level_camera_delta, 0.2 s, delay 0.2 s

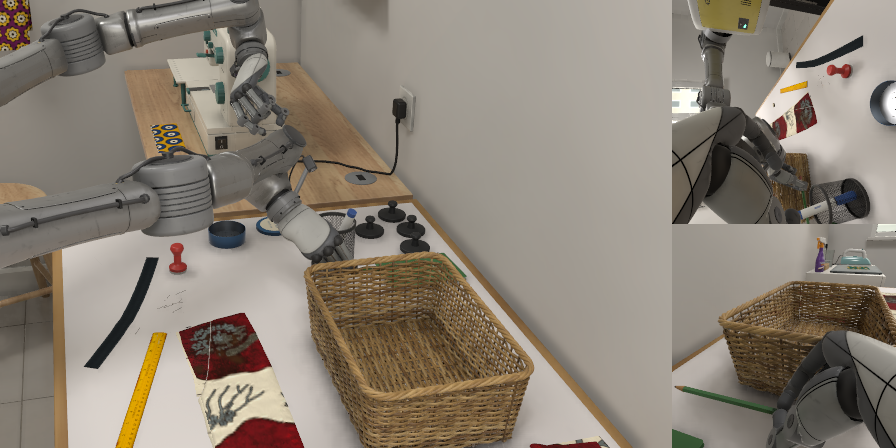R 54 750 1321, 58 81 13, 36 -11 -93, 0, tips 18 42 122, 19 58 124, 7 48 70, -11 46 62. L -102 599 1603, 62 69 -37, 51 0 86, 27, tips 15 -21 122, 16 -81 123, 7 -47 80, -11 -43 71. Camera 820, 2 45 89, 100 -4 0

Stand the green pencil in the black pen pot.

R497450508472477503500t500505498i501495498m500500499r500500500 L500500500500500500499t500500500i500500500m500500500r500500499
